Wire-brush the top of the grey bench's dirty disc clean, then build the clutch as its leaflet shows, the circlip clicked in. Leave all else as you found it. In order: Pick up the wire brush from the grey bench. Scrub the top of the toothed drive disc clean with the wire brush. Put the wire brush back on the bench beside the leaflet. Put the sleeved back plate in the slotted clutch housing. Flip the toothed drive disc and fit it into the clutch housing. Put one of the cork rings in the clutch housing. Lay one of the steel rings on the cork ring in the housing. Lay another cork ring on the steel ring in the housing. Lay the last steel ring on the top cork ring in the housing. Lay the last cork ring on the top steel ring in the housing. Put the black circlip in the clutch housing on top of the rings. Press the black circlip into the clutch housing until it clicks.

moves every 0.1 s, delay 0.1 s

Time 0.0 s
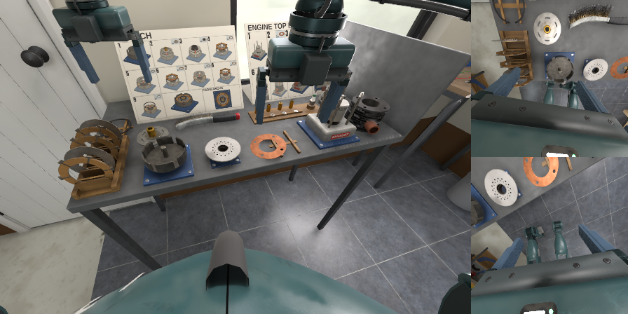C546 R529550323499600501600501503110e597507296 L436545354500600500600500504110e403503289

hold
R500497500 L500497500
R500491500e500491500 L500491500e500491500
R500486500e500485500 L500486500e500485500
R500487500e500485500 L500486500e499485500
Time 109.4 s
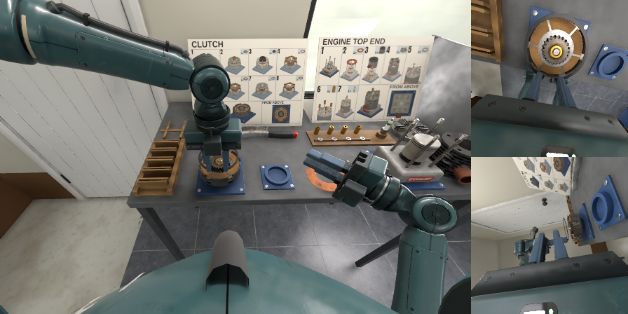C546 R542574323422500562501600501016e567615228 L490586325500600500600500503030e425505301

L501511500500499499500
L501509500
L500507500
hold
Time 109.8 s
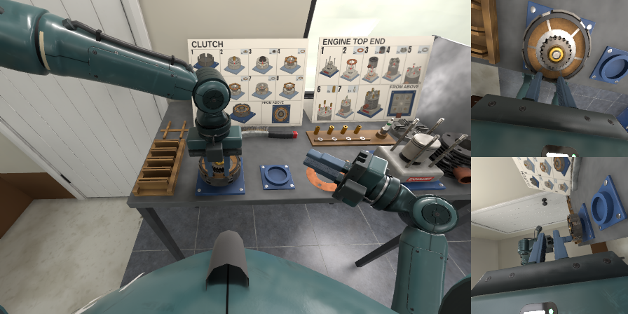C546 R542574323422500562501600501016e567615228 L490592325501600499600499505030e425508302

hold
hold
L500501500500500500510
L500501500500500500508
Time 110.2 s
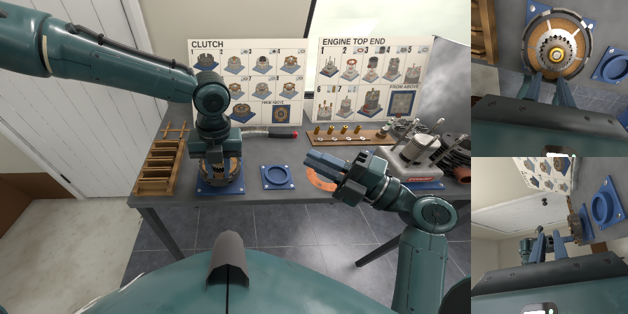C546 R542574323422500562501600501016e567615228 L490592325501600499600500504030e425508302

L500500500
hold
L500497501500500500540
L500492501500500500540
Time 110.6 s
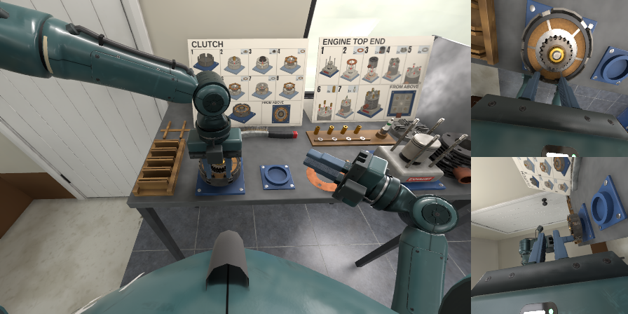C546 R542574323422500562501600501016e567615228 L490592325500600499600500504038e425508302

L500491505500500500540
L500495513500500500536
L500499518
L499500518e505503503
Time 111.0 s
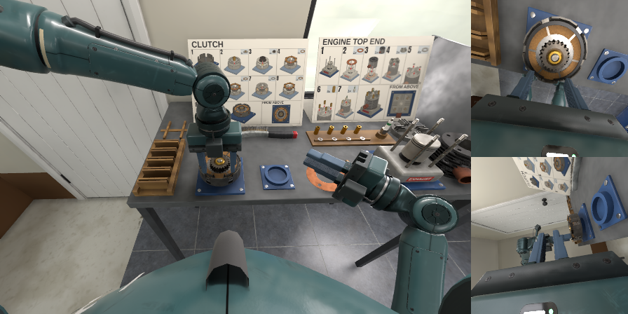C546 R542574323422500562501600501016e567615228 L490589329501600499600500504069e426509303

L499501517e506502503
L500502516
L500505512
L500508506
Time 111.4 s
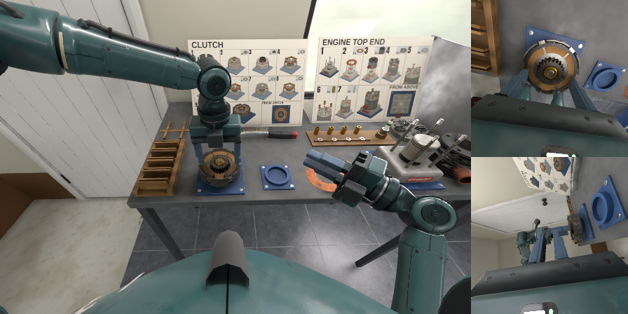C546 R542574323422500562501600501016e567615228 L490590335500600499600500505082e427510304

L500507502
hold
L500501500
hold
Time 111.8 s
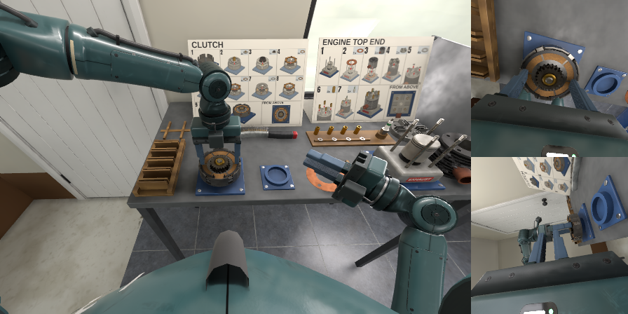C546 R542574323422500562501600501016e567615228 L490593337500600499600500504082e428512304

hold
L500501499
L500504499
L500507500
L500508500
L500511500
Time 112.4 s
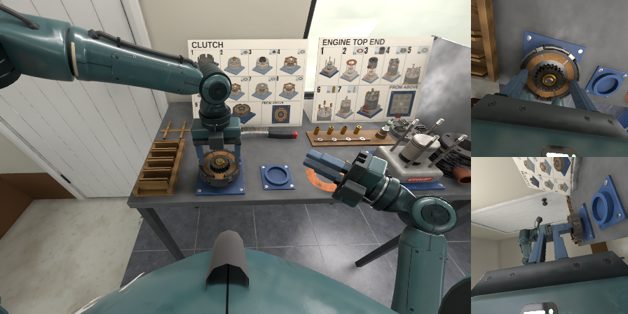C546 R542574323422500562501600502016e567615228 L490593337500600499600500505082e428513305

L500513500
L500516500
L500519500
L500520500
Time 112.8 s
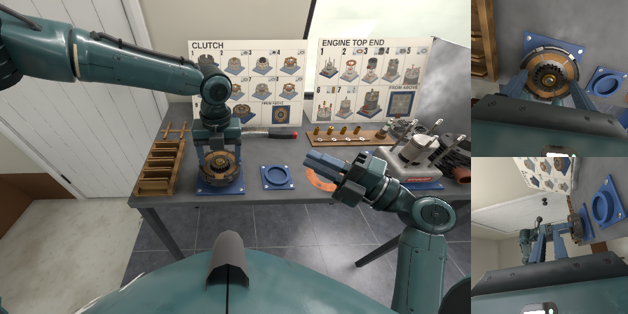C545 R542574323422500562501600502016e567615228 L490594337500600500600500505082e428513306

L500520500
L500521500
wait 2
L500514500
L500506500
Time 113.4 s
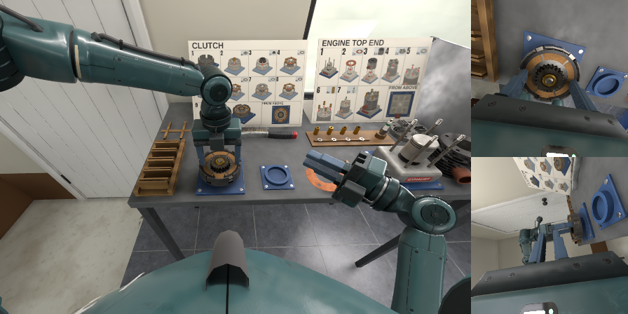C545 R542574323422500562501600502016e567615228 L490594337500600500600500505082e428513305

L500495498
L500485494
L500485486
L500494479500500500460e496489495
